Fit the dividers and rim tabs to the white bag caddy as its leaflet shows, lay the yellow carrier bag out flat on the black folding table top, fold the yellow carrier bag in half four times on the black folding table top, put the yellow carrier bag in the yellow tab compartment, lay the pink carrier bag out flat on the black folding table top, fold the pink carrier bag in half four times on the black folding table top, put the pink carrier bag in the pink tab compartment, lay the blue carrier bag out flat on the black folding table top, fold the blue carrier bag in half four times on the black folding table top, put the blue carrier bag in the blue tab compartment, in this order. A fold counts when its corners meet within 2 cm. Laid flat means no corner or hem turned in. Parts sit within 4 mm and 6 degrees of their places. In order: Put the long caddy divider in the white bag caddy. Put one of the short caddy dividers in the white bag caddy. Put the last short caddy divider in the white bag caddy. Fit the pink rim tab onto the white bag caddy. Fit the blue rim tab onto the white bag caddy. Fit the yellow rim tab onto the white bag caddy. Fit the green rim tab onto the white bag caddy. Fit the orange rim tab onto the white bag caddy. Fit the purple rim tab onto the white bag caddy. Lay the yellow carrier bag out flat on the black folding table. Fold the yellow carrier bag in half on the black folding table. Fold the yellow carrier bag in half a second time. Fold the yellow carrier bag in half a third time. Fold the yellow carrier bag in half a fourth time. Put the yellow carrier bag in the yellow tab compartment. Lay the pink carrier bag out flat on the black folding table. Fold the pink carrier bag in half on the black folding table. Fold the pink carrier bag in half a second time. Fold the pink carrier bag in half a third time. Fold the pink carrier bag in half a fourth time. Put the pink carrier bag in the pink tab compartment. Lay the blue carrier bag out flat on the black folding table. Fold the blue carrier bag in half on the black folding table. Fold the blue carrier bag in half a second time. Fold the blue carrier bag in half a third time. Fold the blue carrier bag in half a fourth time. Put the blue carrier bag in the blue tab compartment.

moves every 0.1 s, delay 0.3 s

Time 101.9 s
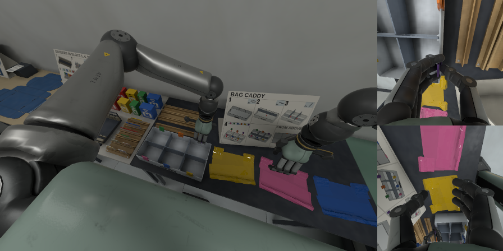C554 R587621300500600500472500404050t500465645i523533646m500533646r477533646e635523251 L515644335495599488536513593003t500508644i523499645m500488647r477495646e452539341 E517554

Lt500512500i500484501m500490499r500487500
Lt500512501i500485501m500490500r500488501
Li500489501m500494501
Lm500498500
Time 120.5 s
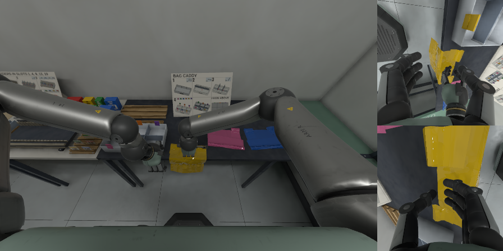C548 R497660349499591542501542409015t500484645i523515646m500516647r477516647e562558325 L466637322513593534498466594074t500547645i523455647m500455647r477454647e391536305 E500549

R501500513m500501500
R502500514
R502500513r500502500
R502500513m500500501
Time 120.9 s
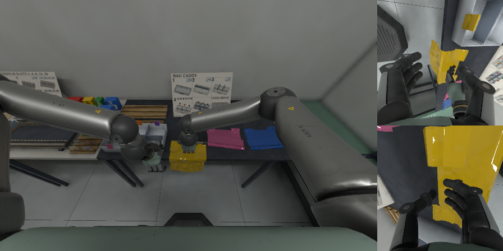C548 R497660356499591542501542409015t500484645i523515646m500516647r477516647e562558325 L466637322513593534498466594074t500547645i523455647m500455647r477454647e391536305 E500549

R501500514m500499500r500502500
R501500513r500501501
R501500513
R501500512
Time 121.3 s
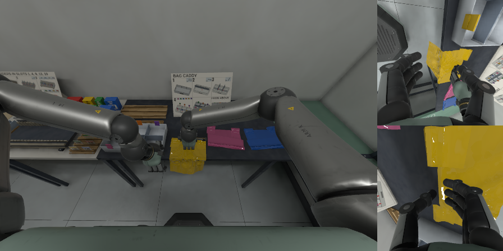C548 R498660361499591542501542409015t500484645i523515646m500516647r477516647e562558325 L466637322513593534498466594074t500547645i523455647m500455647r477454647e391536305 E500549

R501500513r500501501
R501500513
R501500513
R501500512
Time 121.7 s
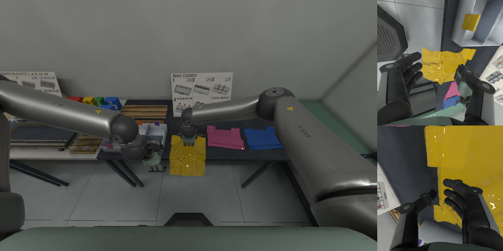C548 R497660367499591542501542409014t500484645i523515646m500515647r477515647e561558325 L466637321513593534498466594074t500547645i523455647m500455647r477454647e391536305 E500549

R501500512
R501500512
R501500512r500502500
R502500513
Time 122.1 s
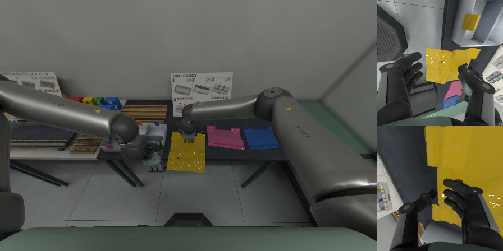C548 R497660373499591542501542409014t500484645i523515646m500515647r477515647e560558325 L466637321513593534498466594074t500547645i523455647m500455647r477454647e391536305 E500549

R501500512
R501500512
R501500512
R501501511
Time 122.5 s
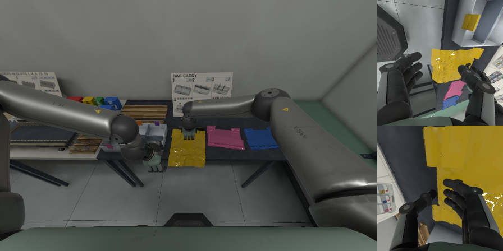C548 R498660379499591542501542409014t500484645i523515646m500515647r477515646e559559325 L466637321513593534498466594074t500547645i523455647m500455647r477454647e391536305 E500549

R501500510
Rm500501500r500502501
hold
R501500499
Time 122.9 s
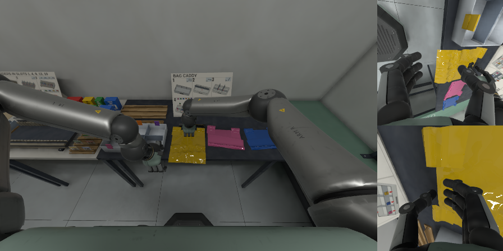C548 R497660384499591542501542409013t500484645i523515646m500514646r477515646e557559325 L466637321513593534498466594074t500547645i523455647m500455647r477454647e391536305 E500549

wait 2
R501490499t500496500i500504500m500504500r500506501 L503503499502500500500
R501481497501500500500t500493500i500509500m500508500r500511501 L505508499504500500500
R504476488502499501500t500490500i500511500m500510500r500511500 L508512499506500500500
R509478476502499502500t500488500i500511500m500512500r500510500 L510515499507500500500
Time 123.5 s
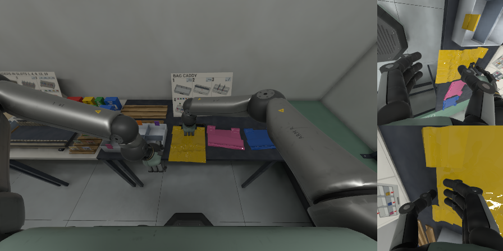C548 R497660386499591542501542409014t500484645i523515646m500515646r477515646e556560325 L466637321513593534498466594074t500547645i523455647m500455647r477454647e391536305 E500549

R513487464503498503500t500487500i500511500m500512500r500509499 L512519499508500500500
R515496456504498503500t500487500i500511500m500512500r500510500 L513522499510500500500
R516501452504498504500t500487500i500512500m500512500r500511500 L514524499511500500500
R516501452504498504500t500487500i500512500m500512500r500512500e532500493 L514524500511500500500e531529515
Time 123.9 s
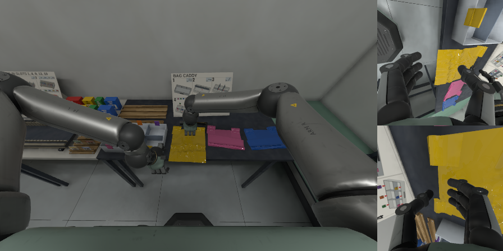C548 R499652380497590544502544410031t500475645i523525646m500524646r477526647e564554325 L469642322513590541498459591074t500547645i523455647m500455647r477454647e396541309 E500549

R517501452504497504500t500488500i500511500m500511500r500511500e528500493 L511524502511500500500e526528509
R516501451504497504500e527503492 L509523505511500500500e519527505
R515501451504498504500e525506492 L507520506510500500500e515520503
R515502452504498504500e522509491 L505518506510500500500
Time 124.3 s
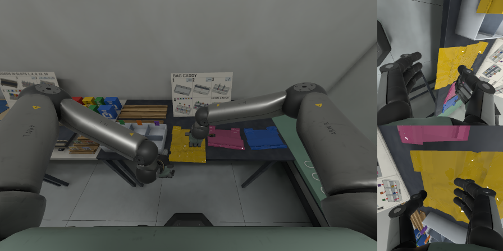C548 R506651361491586549502550413059t500461645i523538647m500538647r477538647e578553323 L474652323513583554499445584074t500547645i523455647m500455647r477454647e408553316 E500549

R514507455506498503500e517515493 L504515506508500500500
R512513460508499502500e507521495 L504511506506500500500
R506523471511501499500 L504510506
R501530483512502497500 L503509506
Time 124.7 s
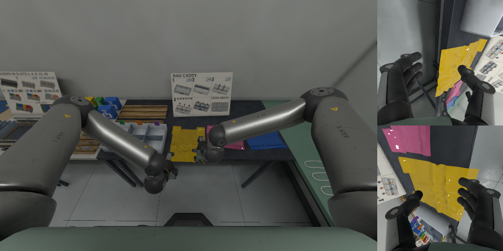C548 R513652340484582554502555417074t500453645i523545647m500545646r477545647e589555319 L477662326513574567499433574074t500547645i523455647m500455647r477454647e416562318 E500549

R500527495510501498500 L501509504
R502520503506501499500 L500509501
R502515504 L500508499
R501515501 L500507499
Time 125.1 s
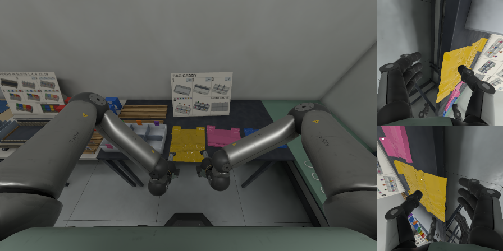C548 R516661328484573566501567426074t500453645i523545646m500545646r477545647e586568319 L478667330513570571499429570074t500547645i523455647m500455647r477454647e426561321 E500549

R501512501 L501506498e502502500
R500509500 L500505499e494504498
R499505499
Rt500502500
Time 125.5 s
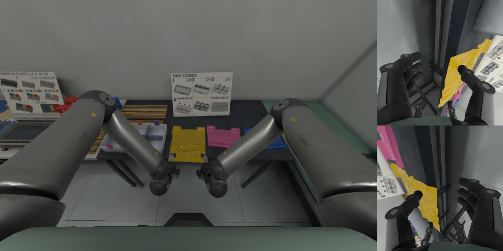C548 R517669329485570570501571430074t500453645i523545646m500545646r477545647e573565323 L478671330513570570499429571074t500547645i523455647m500455647r477454647e432560322 E500549

Rt500504500 Lt500496500
Rt500505500 Lt500495500
Rt500506500
Lt500494500
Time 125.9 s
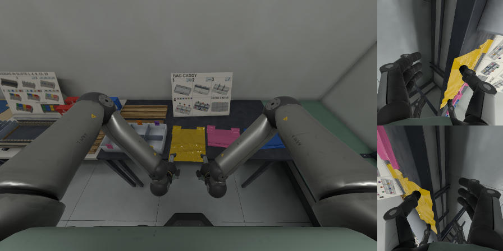C548 R517672330485569571501572430078t500449645i523545646m500545646r477545647e569564324 L478672330513569571499429570078t500550645i523455647m500455647r477454647e430561322 E500549

R498502499t500507500 L499502498e488503498
R496502499 L497501498t500493500e475505496
R495502497t500508501 L495501495e475505495
R496502496t500509501 L496501492t500492501e480506495
Rt500510501 L498501493t500491501
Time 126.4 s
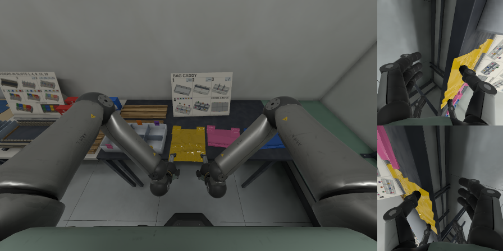C548 R517672330485569571501572430078t500449644i523545646m500545646r477545647e569565324 L478672330513569571499428570078t500550645i523455647m500455647r477454647e427562321 E500549

R499502497t500511500
Lt500490500
R499502498t500512500
Rt500513500 Lt500490500
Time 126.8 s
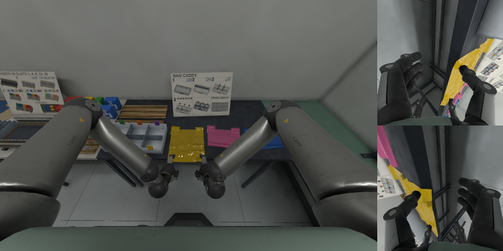C548 R516672329485569571501572430079t500449645i523545646m500545646r477545647e571567323 L477672329512569571499429570077t500550645i523455647m500455647r477454647e419565319 E500549

R500500499t500506500i500498500m500498500r500498500 L500500500t500495500i500502500m500502500r500502500
R501492506t500503500i500494500m500494500r500495500 L501492507t500498500i500505500m500505500r500505500
R502485514t500501500i500491500m500491500r500491500 L502485514t500499500i500509500m500509500r500508500
R502486519i500489500m500489500r500489500 L502486519t500502500i500511500m500511500r500511500
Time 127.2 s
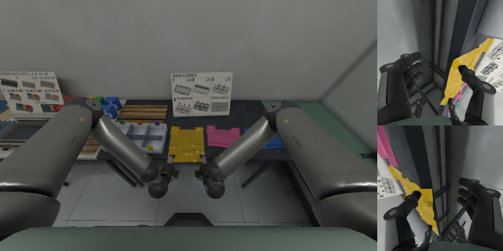C548 R516672330485569571501572431077t500450645i523545646m500545646r477545647e571567323 L477671329513569571499428570076t500549645i523455647m500455647r477454647e419564320 E500549

R501491517i500488500m500488500r500488500 L501492517i500512500m500512500r500512500
R500494508i500488500m500488500r500488500 L500494508i500512500m500512500r500512500
R500495498i500488500m500488500r500488500 L501494499i500512500m500512500r500512500
R500495495i500488500m500488500r500488500 L501495495i500512500m500512500r500512500
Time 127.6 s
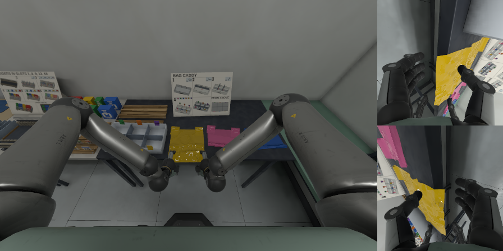C548 R516667335485570570501571430067t500453645i523537647m500538646r477538647e573560323 L477667334513570570499429571067t500547645i523462647m500462647r477461647e412563317 E500549

R500495495i500501500m500488500r500488500 L500496495i500512500m500512500r500512500
R499495495t500504500i500499499m500500499r500499499 L500495495t500498500i500501500m500501500r500501500
R500496496t500507500i500499499m500502499r500501499 L500496496t500493500i500500499m500500499r500500499
R500498496t500510500i500495499m500501499r500501499 L500499496t500490500i500501499m500501499r500501499
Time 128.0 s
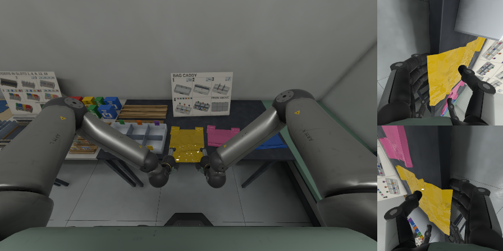C548 R516665336485570570501571429054t500452645i523526647m500524647r477524647e574559323 L477665335513570570499429571054t500548645i523475647m500476647r477475647e410562316 E500549

R500500496t500509500m500498500r500498500 Lt500490500i500503499r500503499
Rt500501500i500499500m500500501r500499500 L500500497t500499500i500501500m500501500r500501500
R500499497t500502500i500498501m500497501r500496501 L500499497t500499500i500504500m500503500r500504500
Rt500504500i500496500m500496500r500496500 Lt500497500m500504501
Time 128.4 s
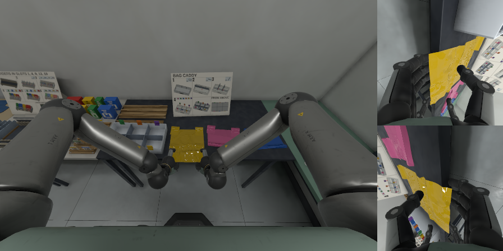C548 R516664335485570570501571429047t500457645i523524646m500522646r477521646e577561323 L477664334513570570499429571046t500543645i523479646m500480646r477479646e408563316 E500549

Rt500508500i500496500m500495500r500496500 Lt500492500i500504500r500504500
Rt500511500i500495500m500495500r500497500 Lt500489500i500503500r500503500
Rt500512500i500495500 Lt500488500
Rt500512500 Lt500488500
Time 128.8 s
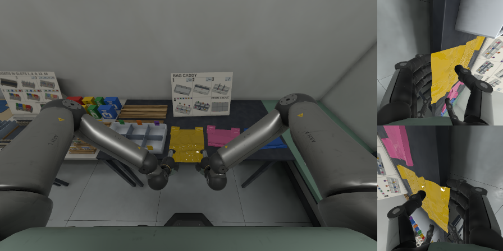C548 R517664334485570570501571429042t500461645i523522647m500520647r477519647e577561322 L477664333513570570499429571040t500540645i523481646m500482646r477482646e408563316 E500549

Rt500512500 Lt500487499i500501500
Rt500508500m500499500r500498500 Lt500494500i500502501m500502501r500502501
Rt500506498i500495499m500496499r500496499 Lt500497501m500504499
Rt500504498i500496499 Lt500497501i500503500m500504499r500502500
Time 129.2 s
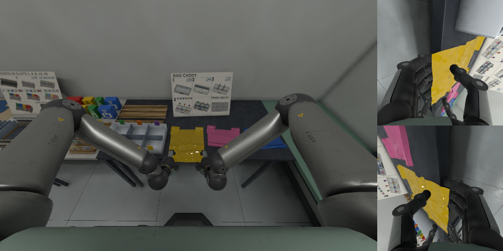C548 R517664334485570570501571429024t500473645i523516647m500515647r477515647e577561322 L477664333513570570499429571025t500528645i523485646m500485647r477485646e408563316 E500549

Rt500502499i500494499m500494499r500495499 Lt500496501m500505499r500503500
Ri500495499 Lt500495500m500504499r500504499
Rr500497500 Lt500495500m500504499r500503500
Lt500494499i500501500m500503499
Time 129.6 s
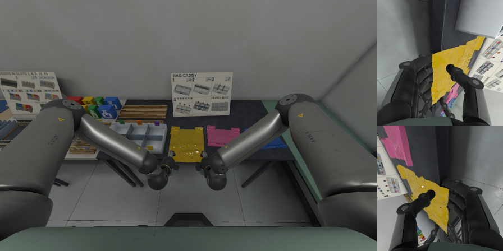C548 R517664334485570570501571429013t500481644i523514646m500512646r477512646e577561323 L477664333513570570499429571016t500522646i523486647m500488647r477487647e408563316 E500549

Lt500494499m500504499
Rt500502501i500502500m500505501r500506501 Lt500494499m500504499
Rm500507501 Lt500494499m500505499
Lt500495499m500505498
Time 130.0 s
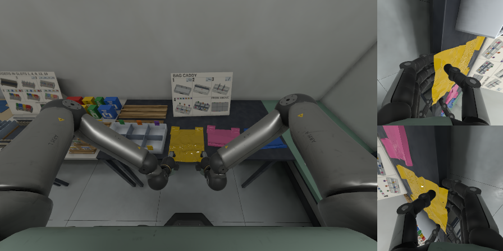C548 R517664334485570570501571429010t500482644i523513647m500509646r477509646e577561323 L477664333513570570499429571007t500516646i523488647m500491646r477490647e408563316 E500549

Rm500503500
Lm500505498
Rm500499500
Rt500508500m500491499r500495500
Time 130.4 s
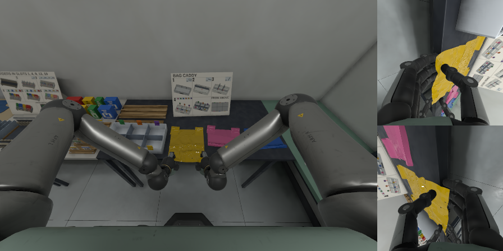C548 R517664334485570570501571429013t500483644i523515647m500514647r477513647e577561323 L477664333513570570499429571001t500511645i523488647m500492646r477490647e408563316 E500549

Ri500493500
hold
Rt500504499i500493500m500492498
Ri500491499m500490497
Ri500489497m500488496
